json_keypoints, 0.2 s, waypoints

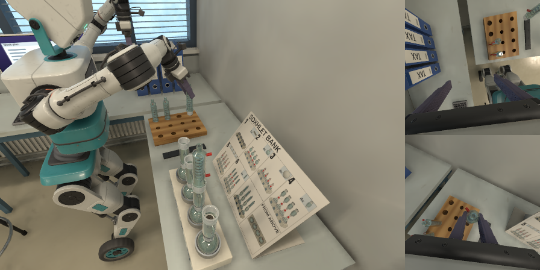R 526 -17 255, 44 17 -88, 35 -94 -1, 32. L 300 300 352, 0 0 -100, 0 -100 0, 128. Base. Camera 322 -805 672, 25 73 -63, 95 -31 2
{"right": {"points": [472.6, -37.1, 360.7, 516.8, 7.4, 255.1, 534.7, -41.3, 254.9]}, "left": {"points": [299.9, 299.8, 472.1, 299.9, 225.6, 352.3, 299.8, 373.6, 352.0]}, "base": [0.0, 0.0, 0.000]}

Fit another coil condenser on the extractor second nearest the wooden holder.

{"right": {"points": [459.2, -75.4, 385.2, 512.0, -54.3, 279.1, 516.0, -74.1, 279.0]}, "left": {"points": [299.7, 299.4, 472.1, 299.9, 225.3, 352.1, 299.7, 373.3, 352.0]}, "base": [-0.3, 0.0, 0.000]}
